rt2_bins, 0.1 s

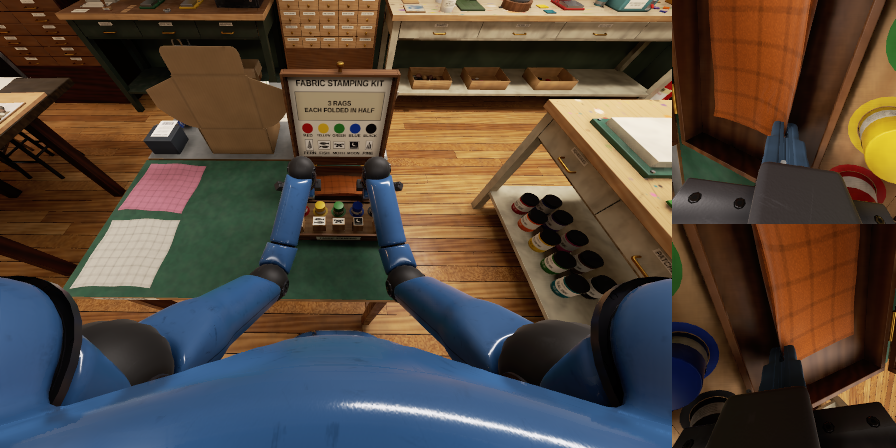R 648 -115 835, 38 0 -93, 93 0 38, 3. L 649 98 835, 38 0 -93, -93 0 -38, 3. Base. Head 0 58. Camera 99 0 1498, 53 0 -85, 0 -100 0

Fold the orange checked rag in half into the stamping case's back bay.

0 128 128 128 128 128 128 207 128 128 128 128 128 128 207 128 128 128 128 128
